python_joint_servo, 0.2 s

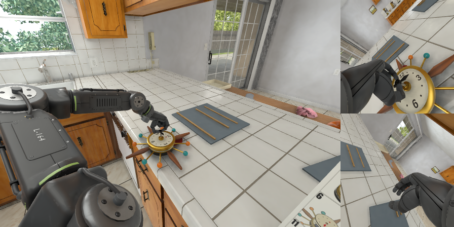R joints 115 -4 -78 41 82 -69 19, 650 90 342, 19 6 -98, 85 49 19, 22, tips 13 22 105, 20 56 106, 5 57 105, -8 33 56, -18 32 50. L joints 50 120 -63 109 114 -39 -14, 357 542 92, 1 0 -100, -100 2 -1, 5, tips 15 -26 90, 16 -50 92, 5 -37 56, -8 -34 50, -17 -32 45. Torso joints 701. Base. Head 56 29. Camera 103 79 478, 48 73 -48, 83 -55 0
right.servo_j([1.999, -0.066, -1.367, 0.719, 1.427, -1.212, 0.325])
right.gripper.move(0.022)
right.move_thumb(0.013, 0.022, 0.105)
right.move_index(0.020, 0.056, 0.106)
right.move_middle(0.005, 0.057, 0.105)
right.move_ring(-0.008, 0.033, 0.056)
right.move_little(-0.018, 0.032, 0.050)
left.servo_j([0.866, 2.091, -1.097, 1.910, 1.985, -0.672, -0.244])
left.gripper.move(0.005)
left.move_thumb(0.015, -0.026, 0.090)
left.move_index(0.016, -0.050, 0.092)
left.move_middle(0.005, -0.037, 0.056)
left.move_ring(-0.008, -0.034, 0.050)
left.move_little(-0.017, -0.032, 0.045)
torso.move(0.701)
base.move(0.000, 0.000, 0.000)
head.move(0.986, 0.501)

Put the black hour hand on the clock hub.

right.move_thumb(0.013, 0.021, 0.105)
left.servo_j([0.867, 2.083, -1.100, 1.905, 1.987, -0.674, -0.255])
left.gripper.move(0.000)
left.move_thumb(0.015, -0.029, 0.089)
left.move_index(0.016, -0.046, 0.090)
